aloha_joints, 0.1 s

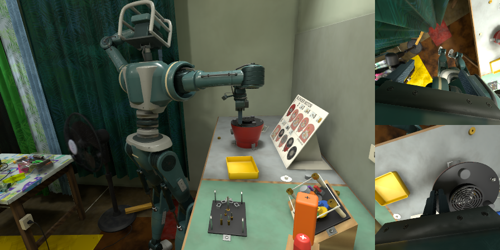R joints 103 75 -114 123 -94 78 -77, 361 -321 169, 1 0 -100, 83 56 0, 8. L joints 6 131 41 114 -31 104 -133, 247 252 523, 0 0 -100, 0 -100 0, 110. Torso joints 470. Base. Camera -626 -987 541, 63 71 -30, 73 -68 -8
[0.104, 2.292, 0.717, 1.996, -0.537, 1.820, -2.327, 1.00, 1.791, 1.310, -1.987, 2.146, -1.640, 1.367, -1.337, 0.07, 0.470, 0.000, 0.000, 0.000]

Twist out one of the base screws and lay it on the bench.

[0.104, 2.291, 0.717, 1.996, -0.536, 1.821, -2.326, 1.00, 1.808, 1.335, -1.972, 2.182, -1.627, 1.400, -1.271, 0.00, 0.470, 0.000, 0.000, 0.000]
